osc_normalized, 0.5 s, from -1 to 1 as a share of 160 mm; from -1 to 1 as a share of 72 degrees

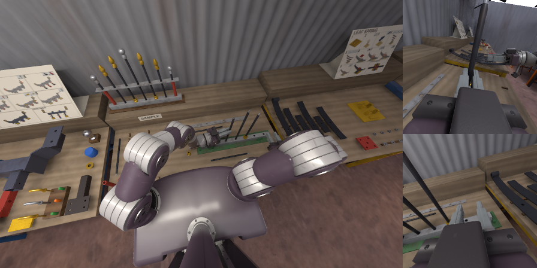R 308 -502 184, 97 -13 -22, -13 -99 0, 32. L 380 -255 194, 16 -99 2, -99 -16 -1, 11. Base. Camera 6 -16 902, 48 -9 -87, -19 -98 0

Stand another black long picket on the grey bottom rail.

[0.000, 0.000, 0.000, 0.000, 0.000, 0.000, 0.31, -0.002, 0.000, -0.076, 0.000, 0.000, 0.000, 1.00, 0.000, 0.000, 0.000]
